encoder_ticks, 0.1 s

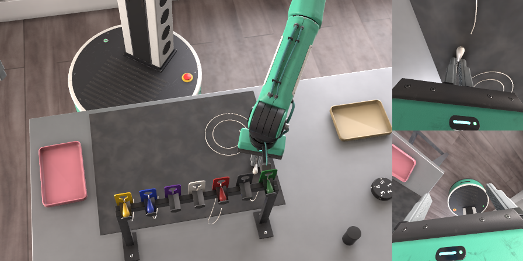R joints 93 10 -82 77 -89 99 -112, 625 37 216, 0 0 -100, 0 -100 0, 110. L joints 76 91 -95 85 92 -71 11, 436 710 12, 0 0 -100, 30 -95 0, 6. Torso joints 639. Camera 1053 848 1225, -44 -23 -87, -48 88 1
3105,2157,1114,2929,1034,3172,775,110,2914,3078,968,3012,3092,1242,2179,6,639

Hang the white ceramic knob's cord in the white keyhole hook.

3105,2156,1114,2928,1034,3172,774,110,2912,3076,966,3011,3093,1246,2178,0,639
